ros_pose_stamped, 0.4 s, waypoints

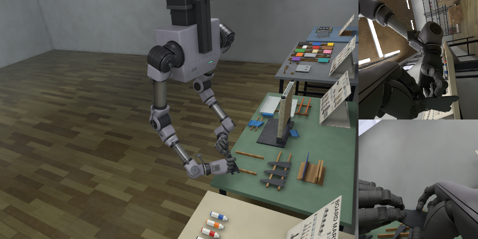R 252 -4 124, 11 92 -38, 84 11 52, 17, tips 15 24 107, 23 68 110, 5 44 68, -12 41 60, -27 38 55. L 221 9 149, 93 -27 -24, 13 87 -48, 0, tips 15 -40 123, 21 -53 125, 5 -52 125, -11 -40 60, -27 -38 55. Base. Camera 984 -988 1095, -66 58 -49, 70 71 -10
right_pose: {position: {x: 0.2519, y: -0.0038, z: 0.1235}, orientation: {x: -0.431, y: -0.710, z: -0.508, w: 0.229}}
right_gripper: {position: 0.0170}
right_thumb: {thumb_x: 0.0147, thumb_y: 0.0240, thumb_z: 0.1074}
right_index: {index_x: 0.0228, index_y: 0.0683, index_z: 0.1102}
right_middle: {middle_x: 0.0050, middle_y: 0.0437, middle_z: 0.0683}
right_ring: {ring_x: -0.0115, ring_y: 0.0415, ring_z: 0.0604}
right_little: {little_x: -0.0273, little_y: 0.0383, little_z: 0.0550}
left_pose: {position: {x: 0.2211, y: 0.0094, z: 0.1489}, orientation: {x: -0.093, y: 0.781, z: -0.238, w: 0.570}}
left_gripper: {position: 0.0000}
left_thumb: {thumb_x: 0.0147, thumb_y: -0.0403, thumb_z: 0.1232}
left_index: {index_x: 0.0209, index_y: -0.0527, index_z: 0.1246}
left_middle: {middle_x: 0.0050, middle_y: -0.0520, middle_z: 0.1247}
left_ring: {ring_x: -0.0114, ring_y: -0.0401, ring_z: 0.0599}
left_little: {little_x: -0.0272, little_y: -0.0379, little_z: 0.0548}
base: {forward: 0.0000, left: 0.0000, turn_left: 0.000}

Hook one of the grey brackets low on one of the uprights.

right_pose: {position: {x: 0.2519, y: -0.0038, z: 0.1237}, orientation: {x: -0.431, y: -0.709, z: -0.508, w: 0.229}}
right_gripper: {position: 0.0265}
right_thumb: {thumb_x: 0.0160, thumb_y: 0.0168, thumb_z: 0.1098}
right_index: {index_x: 0.0238, index_y: 0.0762, index_z: 0.1101}
right_middle: {middle_x: 0.0050, middle_y: 0.0437, middle_z: 0.0736}
right_ring: {ring_x: -0.0115, ring_y: 0.0402, ring_z: 0.0657}
right_little: {little_x: -0.0273, little_y: 0.0373, little_z: 0.0592}
left_pose: {position: {x: 0.2206, y: 0.0096, z: 0.1490}, orientation: {x: -0.093, y: 0.781, z: -0.238, w: 0.570}}
left_thumb: {thumb_x: 0.0189, thumb_y: -0.0683, thumb_z: 0.1093}
left_index: {index_x: 0.0199, index_y: -0.0378, index_z: 0.1177}
left_middle: {middle_x: 0.0050, middle_y: -0.0370, middle_z: 0.1161}
left_ring: {ring_x: -0.0114, ring_y: -0.0411, ring_z: 0.0569}
left_little: {little_x: -0.0272, little_y: -0.0389, little_z: 0.0528}
